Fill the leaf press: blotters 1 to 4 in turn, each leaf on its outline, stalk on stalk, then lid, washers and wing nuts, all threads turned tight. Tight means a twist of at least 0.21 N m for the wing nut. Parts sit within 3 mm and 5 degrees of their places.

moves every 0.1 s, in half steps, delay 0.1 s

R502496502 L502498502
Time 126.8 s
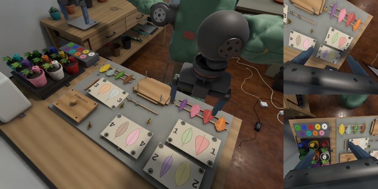C548 R423581433500600500592500460110e423545558 L537592313500600500592500460110e662554328

R502496502
R502498502
R503498504
R501498504498500500500
R499500504498498498500
R497502507498498498500
R497502507498498498500e496508499
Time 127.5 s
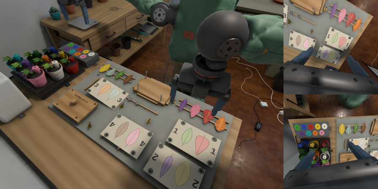C548 R423581433501600499592499460110e423547558 L537592313500600500592500460110e662555328

R497502507496498499500e496508501
R497504507495498497500e494514501 L504496501
R495504507495496497500e492518499
R495506507495496497500
R495506507495496497500
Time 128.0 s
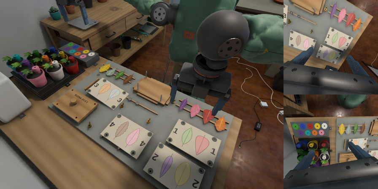C548 R421583434503600496593496463110e422552561 L537592313500600500592500460110e662554328

R495510507495494495500e490528501
R495510505493494495500
R496512503493494495500
R496512503493494495500
R496512501493492495500
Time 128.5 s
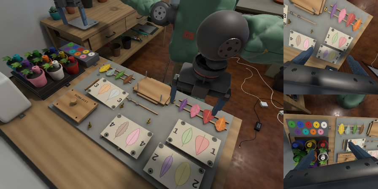C548 R419586435508599491594490467110e420560563 L537592313500600500592500460110e662555328

R498514498491490495500e485542494
R499516496491490495500e482546491
R501516494491490495500e480552487
R502514490491490495500e477556481
R504516487491488495500e477558479
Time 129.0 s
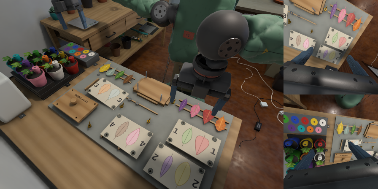C548 R418591434514598485596483476110e418570564 L537592313500600500592500460110e662554328

R506516485491486497500e476560473
R507516481490486498500e475562469
R511514476489486496500e475564469
R512512474489484496500e476556461
R516512471490482498500e476556459
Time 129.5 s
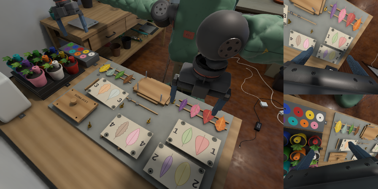C548 R418595429520596478597478489110e414582561 L537592313500600500592500460110e662554328

R517510467490482498500e475556455
R521508464490482498500
R523506462490482500500
R525502462490482500500
R528500459490480500500e479542442
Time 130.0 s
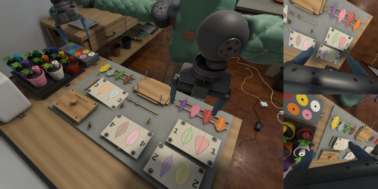C548 R422599420526593473597475507110e409593552 L537592313500600500592500460110e662555328

R530500457490478501500e479536439 Le490500498
R534496454490478501500e481528438 Le490504498
R539492450488476504500e477530431
R544486443488474504500e476522423
R544488445490476503500e481514426
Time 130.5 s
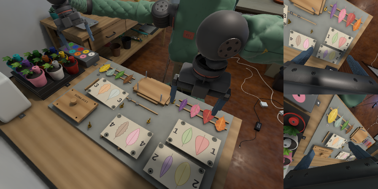C548 R429599409530591471594478527110e405600540 L537592314500600500592500460110e662554328

R541486453491478505500e486508431
R544486455491478505500e486502433
R548486454493478507500e487498429
R549488452495476507500e489496425
R557492449495474507500e490494419
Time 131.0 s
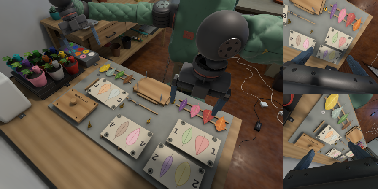C548 R440597396532590470587485547110e401601524 L537592314500600500592500460110e662554328

R562498452497474509500e492490418
R565500452500472510500e495486412 Le488508498
R568500453501472510500e498478409 Le488506498
R566500458503472510500e501472415
R565498462502472512500e505468414
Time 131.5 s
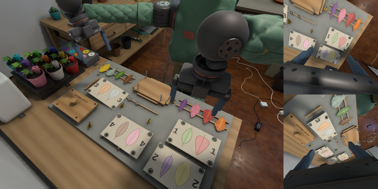C548 R455597383532592477574491567110e399596504 L537592313500600500592500460110e662554328

R561498464502474514500e508466418
R562500466502476514500e510468420
R558498471504478514500e511464427
R555496475504478514500e514460431
R551496478504478514500e516462433
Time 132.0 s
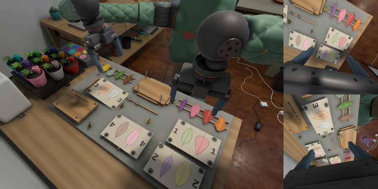C548 R471597373525596487557496582110e401587485 L537592313500600500592500460110e662554328

R548496481502480514500e517464439
R544496481502482512500e518462445
R540496484504482512500e519460449
R536496486504484512500e519462453
R533496489504486512500e519468455
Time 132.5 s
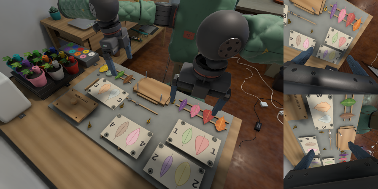C548 R482597367516599494542499591110e405575471 L537592313500600500592500460110e662554328

R529496492502488512500e518470461
R527496494502488512500e519468463
R523496494503490510500e517470467
R519496495503492508500e516476471
R517496495501492508500e514482474
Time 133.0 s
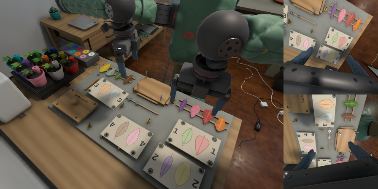C548 R489597365506600498531500595110e410566463 L537592313500600500592500460110e662554328

R516496496501492508500e514484474
R514496498501494506500e511488478
R510496499501496504500e509492482
Re508496485
R506498501
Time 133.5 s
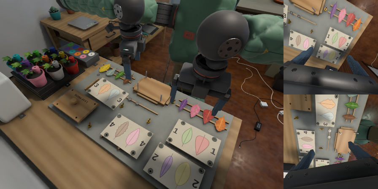C548 R492597364501600500525500597110e412561460 L537592313500600500592500460110e662554328

R504498501
R504498501500500502500
hold
hold
hold
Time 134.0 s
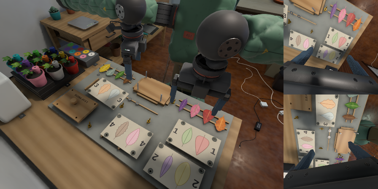C548 R492597364500600500525500597110e413560459 L537592313500600500592500460110e662554328

hold
R502494502
hold
R504494501
hold
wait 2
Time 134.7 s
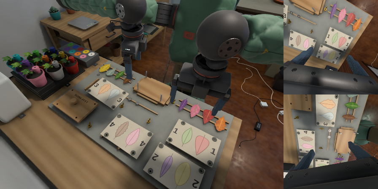C548 R493597364500600500525500597110e413560459 L537592313500600500592500460110e662554328

R506496497500496500500 L506498499
R513496492498492500494 L510498499500502502494
R524498482496484501500 L516496496501502504500
R532498471494476501487 L521496493503504506487
R542498459492466501500e520502448 L530498487503504508500
R553498447492458501491e527502437 L536500484503506510491
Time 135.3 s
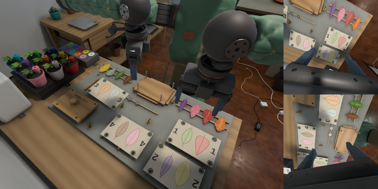C548 R496597360500600497515503599097e415560455 L540592312498600501591502459097e665555328

R563498438488450500500e533508426 L544504481506508511500
R570502431488444498490e533516424 L548512481506508511490
R576516426485440496500e534528420 L549530478506508511500
R578534426485438496491e534544418 L550552480506510513491
R578562426487438494500e534558418 L549580478508510513500
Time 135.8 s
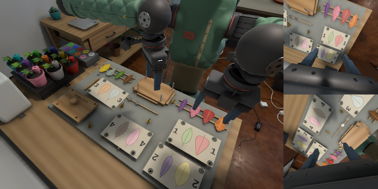C548 R512598343504599488470512595078e422561438 L550595307489599506588512453078e678562328

R576584428489440492493e533570422 L549596478508508511493
R569602437489446492500e528582431 L544608483505508509500
R559606447491454491495e527584439 L536606486505506509495
R546598459493462493500e521580452 L529596490505506507500
R536582470493472495500e519568463 L523580492503504506500
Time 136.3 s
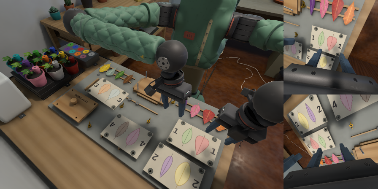C548 R530620325517597484429523567057e430577420 L562620302480597513582524448057e694579329

R523560480495480495500e514552474 L516558498
R515536490497488496500 L508534501500502502500
R506514497 L504512501
hold
R498498502
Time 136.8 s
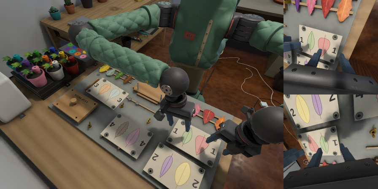C548 R537634320523596485420527554057e433587415 L566634300477596515580528446057e699587330

hold
hold
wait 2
L498496502
R497496505 L497494505
hold
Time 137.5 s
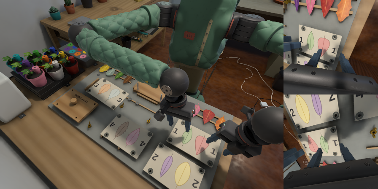C548 R536634320523596485420527554057e433587415 L566634300477596515580527446057e699587330

R496496503
hold
hold
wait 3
R498512502500500500496 L498510502500500500496
R498528502500500500495 L498526502500500500495
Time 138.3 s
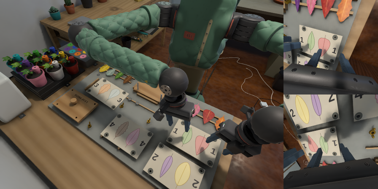C548 R536634320523596485420527554057e432587415 L566634300477596515580527446057e699587330

R498538502 L498538502
R498536502 L498536502
R501528504 L500526502
R501516504 L500514502
hold
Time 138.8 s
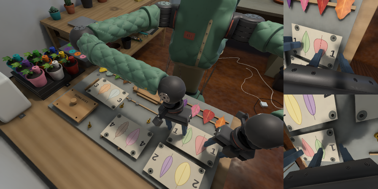C548 R536643320523596485420527554052e432592415 L566643300477596516580528446052e699591330

R498498502 L499498504
R498496502500500500481 L498498502500500500481
L498498502
hold
hold
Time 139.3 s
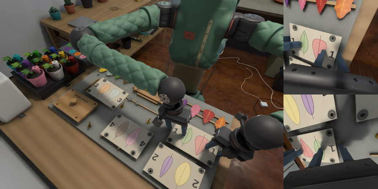C548 R536644320523596485420527554048e432592415 L566644300477596516580528446033e699591330

hold
hold
R500480502e502494498 L495478505500502500500
R498462502498504498500 L490460503500504500500
R491440507498510498500 L480438501500510502500
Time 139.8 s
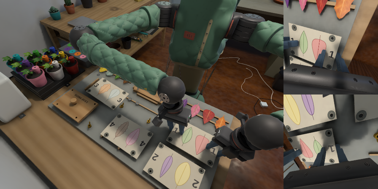C548 R535642320522596485420527554034e432591415 L566641300478596515580527446034e699591330

R483434511500516498500 L467434499500516502500e451478483
R474446514500522500500 L449446496500524500500
R465474522500530500500e482488525 L434472494500530500500
R457490523498538498500e475490534 L418492494500538500500
R451494526498546498500 L402496493500546502500
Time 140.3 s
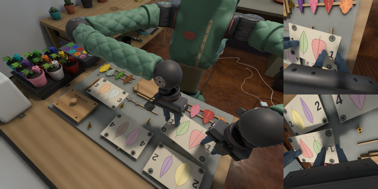C548 R529631324519596481432527568033e428584420 L555631298481596519568527432034e688585326

R446496528500550500500 L390496494500552502500
R445496526500554500500 L382496498500554502500e350508474
R447496522500554498500 L383496500500554500500e348506483
R448496520498554498500 L381494504500554500500e341508490
R448498518498554500500 L380496506500554502500e338510498
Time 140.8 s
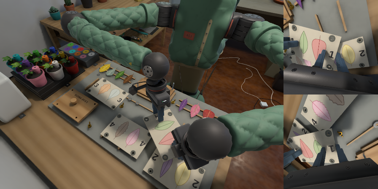C548 R515631330509596474470527591034e421581431 L527631295492596526531527409034e656585320

R448498514498554500500 L380498510500554502500e337506508
R451496511500552500500 L382498512500554502500
R451496507500554500500 L379496516500554502500
R450498504498554500500e495498509 L384496520500552500500
R450498502498554500500e495498509 L386500521500554500500
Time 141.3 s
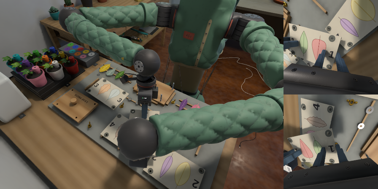C548 R501631333496596474515527595034e417579439 L496631297504596527485528405034e618585323

R455504499498546500500e498504502 L400506523500548502500
R463516497498540500500e500512498 L416516523500540502500
R469524497498534502500 L432524518500532500500
R475528496498526502500 L450530516500526500500
R483524496500518500500 L466526513500518500500
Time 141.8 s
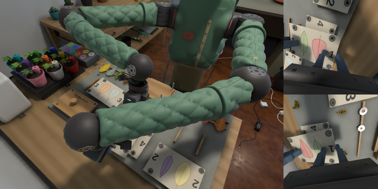C548 R491635333486596476548527583033e416579441 L473635301514596524453528416034e586586334

R490516498500510500500 L481516509500512500500
R496508499 L493506507
R500502500498502502500
hold
R500496498
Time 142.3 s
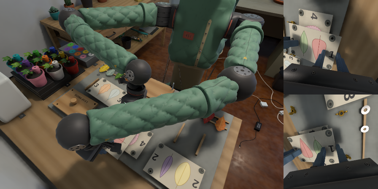C548 R489639333485596477554527580033e416581441 L469638303516596523446528420034e579589337

hold
hold
hold
R502502500 L505502505
R504508501500502500500 L507506505
R504512501 L507512505500502500500e481516509
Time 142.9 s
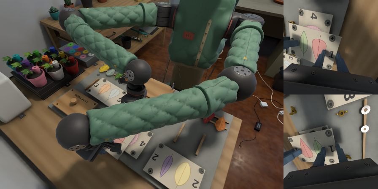C548 R489639333485596478554527580034e416581441 L469639303516596522446527420034e579589337

R504512501498502500500 L507514505e481512509
R504510501 L505512507502502500500
R504506501498500500517 L505506505502502500517
hold
R502498500 L505498503
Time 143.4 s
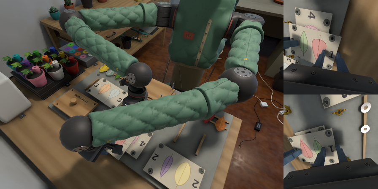C548 R490643333485596477555527579037e416582440 L469642303516596523445528421040e580590337

hold
hold
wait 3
R506498499 L506498501
L508498501
hold
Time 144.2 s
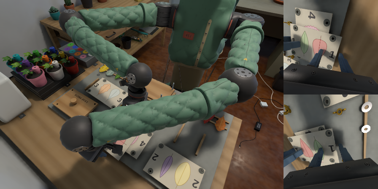C548 R490643333485596477555528579050e416583440 L470642303516596523445528421051e580590337

hold
R502496502 L503496504
R502494502 L503494504
R502482502 L502482502
R502466502 L502466502
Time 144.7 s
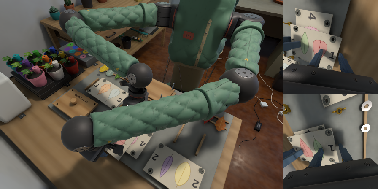C548 R490643333485596477555528579050e416583440 L470642303516596523445528421051e581590336

R502444502 L504444501
R496428503e506472499 L510428500498500502500
R468436513504502499500 L541436490497500505500
R433456524507500495500 L577458476493500505500e570482467
R405480527513500492500 L603480472487498508500e612490453
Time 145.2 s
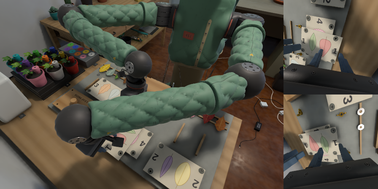C548 R487630334485596478555527579050e416576443 L473629303515597521444526421051e584584335

R393490516519500489503 L609490485482498513503e632494450
R403498486526500484500 L602500517476500518500e643500456
R418498456531500479504 L584500548469500521504e633498468
R443500428535500477500 L560498578465500523500e610496479
R466496410537500476500 L535496596465500525500e581490490
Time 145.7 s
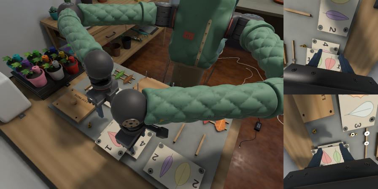C548 R463628333498600496557504582054e412579450 L497628303502600503443504418055e621579323

R505496402531498479500 L498496604471500521500e524492498
R538498405522500487500 L464496598480500515500e474494504
R556504417513500492500 L442502588487500510500e442500507
R559512434507500495500 L446512569491500507500e438508507
R544524459504500497500 L464526546
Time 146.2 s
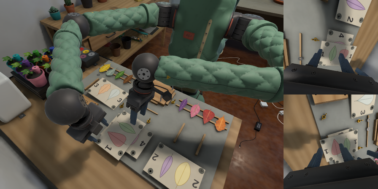C548 R464628310515597521555475580054e428580422 L495628327486597479445475420055e628575323

R523532480 L485532522
R509526495 L499528506
R504516499 L502514502
L502504502
hold
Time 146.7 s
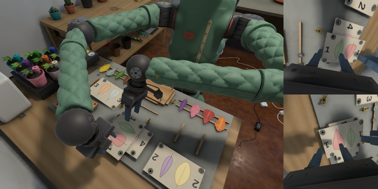C548 R470635304516596523554472579054e433584415 L490635333485596477446473421055e622578323

R502496502
hold
hold
R500508502502500502500 L502508500500500502500
R500520502503502504497 L502520500501500504497
R500528502 L504530499501502504500
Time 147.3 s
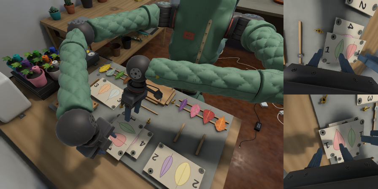C548 R469636304516596523554472579054e433585415 L490636333484596478446473421055e623579323

R500528502 L502528500
R500520502500500502500 L502520500
R502512502 L502512502
hold
hold
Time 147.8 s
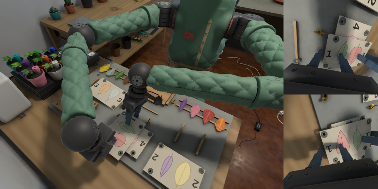C548 R469642304514596524556473578051e433588415 L490642333482596478445472421052e623583322

R502496502500500500481 L500496502500500500481
hold
hold
hold
hold
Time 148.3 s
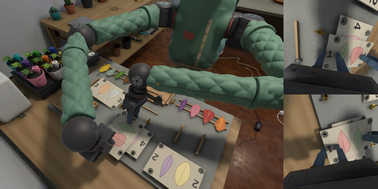C548 R469643304514596523556473578033e433588415 L490643333483596478445472421034e623583322

hold
R505480505500500498500e509496491 L504480497e496492503
R505460509500504498500 L506460501498504498500e498484502
R507434519500510498500 L513432508498510498500e503472504
R511420533499516496500 L522420515498516498500
R513434549499524496500 L534432521498524500500
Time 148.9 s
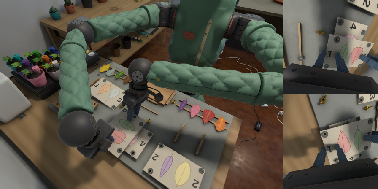C548 R469636305515596522558473577033e431584417 L491636334483596479442473423033e624578322

R517460560500532498500 L541460528498532500500
R522484576502540500500e458500559 L550484535500540500500
R526492591502548500500 L557492540500548502500
R530494605502554498500 L563496543500554502500
R535494612502556498500e449506591 L563496545498556500500
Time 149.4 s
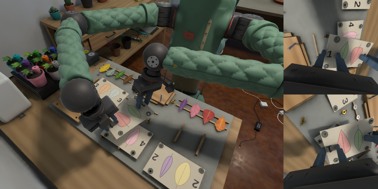C548 R472628321521596515579474556034e420580433 L502627342478596485422473444034e637576321

R539496613502556498500e455504590 L560496546498556500500e558524495
R544496615502558498500e461504591 L557498544500558502500e554526496
R548498618502558498500e463506593 L553498543500560502500e550524498
R550496618502556498500e469502590 L549498543500558502500
R554496617501558496500e473502589 L545496544500558500500
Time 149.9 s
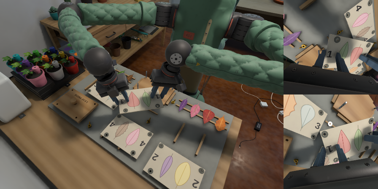C548 R481627349526597502596474511034e408580460 L517627353473596497404473489034e653580321

R558496617501558496500e478504582 L541498544500558500500
R559496610502554498500e483500573 L535498543500556502500
R555496599502548498500e489500558 L530498540500550502500
R551500583500542498500e493500546 L524500537500542502500
R545502568500534498500e495498533 L517502532500536502500
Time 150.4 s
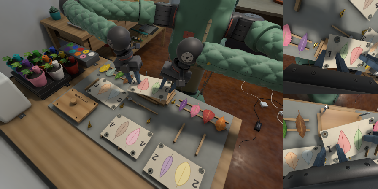C548 R493627377524596490590473465033e403579482 L527627364475596510410473535034e661584321

R536504551502526498500e497500519 L512504525502526502500
R528504536502518498500 L509504517502520502500
R519502519500510498500 L506504511
R511502508 L503502508500504502500
L501500506
